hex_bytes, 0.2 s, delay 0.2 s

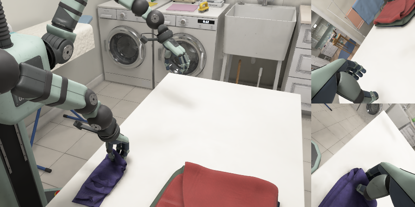R -138 618 700, -14 97 -19, 53 24 81, 3, tips 12 34 103, 15 51 105, 3 49 104, -11 47 102. L 72 445 1017, 0 100 1, -85 0 53, 49, tips 12 -8 105, 18 -70 106, 3 -70 105, -11 -71 102. Base. Camera 640, 0 51 86, 100 1 0

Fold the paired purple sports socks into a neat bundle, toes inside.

7F079D77D74C7FD7D6FFF800800800800800800800800800800800800800800800800800800623800800800800800800800800800800800800800800800
